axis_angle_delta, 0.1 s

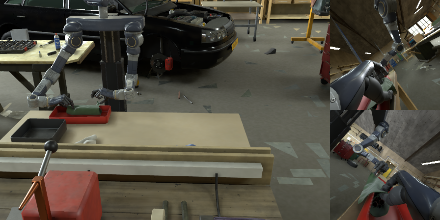R 397 -173 877, -15 70 -70, -15 68 72, 0, tips 14 38 125, 21 49 125, 7 49 125, -10 43 56, -22 42 51. L 319 -29 896, -5 -75 -66, 5 66 -75, 45, tips 15 -17 125, 24 -77 125, 7 -77 125, -10 -41 66, -21 -39 59. Base. Camera 2271 531 1744, -90 -5 -43, -5 100 -1

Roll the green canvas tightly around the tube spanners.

right thumb: 0.3 2.9 -1.3; index: -0.2 -1.6 -0.7; middle: -0.3 -1.2 -0.7; ring: 0.0 0.0 0.0; little: 0.1 0.0 0.0
left position: 0.0 0.4 0.0; rotation: 1.00 0.10 -0.01 0.8; gripper: 4.5; thumb: 0.0 0.0 0.0; index: 0.0 0.0 0.0; middle: 0.0 0.0 -0.1; ring: 0.0 0.0 -0.1; little: 0.0 0.0 0.0
